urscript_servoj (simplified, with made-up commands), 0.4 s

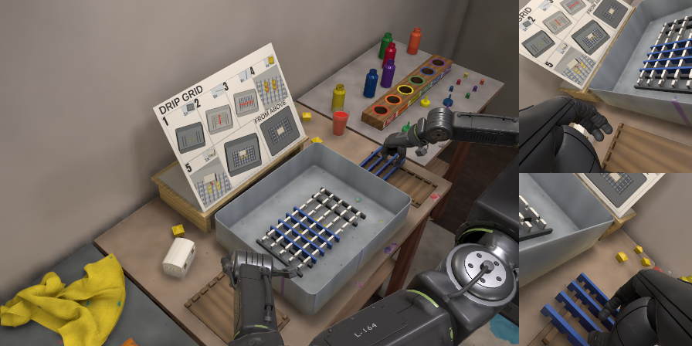R joints 7 60 -26 107 41 -50 26, 479 -329 78, 0 1 -100, 99 14 0, 6, tips 13 26 104, 13 53 105, 5 37 62, -8 34 55, -18 33 50. L joints 98 79 -124 119 64 -31 22, 449 293 162, 0 0 -100, -87 49 0, 44, tips 12 -11 104, 20 -67 105, 5 -68 105, -8 -34 55, -18 -33 50. Torso joints 803. Base. Camera 14 691 1060, 50 -51 -70, -71 -70 0
right: servoj([0.1301, 1.0417, -0.4544, 1.8630, 0.7230, -0.8643, 0.4499])
right: rq_move(235)
right: set_thumb([0.013, 0.026, 0.104])
right: set_index([0.013, 0.053, 0.105])
right: set_middle([0.005, 0.037, 0.062])
right: set_ring([-0.008, 0.034, 0.055])
right: set_little([-0.018, 0.033, 0.050])
left: servoj([1.7135, 1.3847, -2.1578, 2.0801, 1.1157, -0.5478, 0.3845])
left: rq_move(116)
left: set_thumb([0.012, -0.011, 0.104])
left: set_index([0.020, -0.067, 0.105])
left: set_middle([0.005, -0.068, 0.105])
left: set_ring([-0.008, -0.034, 0.055])
left: set_little([-0.018, -0.033, 0.050])
set_torso([0.803])
set_base([0.000, 0.000, 0.0000])

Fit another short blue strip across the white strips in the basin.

right: servoj([0.0903, 0.9803, -0.4436, 1.8185, 0.5936, -0.8578, 0.5477])
right: rq_move(234)
right: set_thumb([0.013, 0.025, 0.105])
right: set_index([0.012, 0.054, 0.105])
right: set_ring([-0.009, 0.034, 0.055])
right: set_little([-0.018, 0.033, 0.049])
left: servoj([1.7133, 1.3845, -2.1578, 2.0803, 1.1145, -0.5481, 0.3855])
left: set_thumb([0.012, -0.011, 0.105])
set_base([0.000, 0.000, -0.0001])
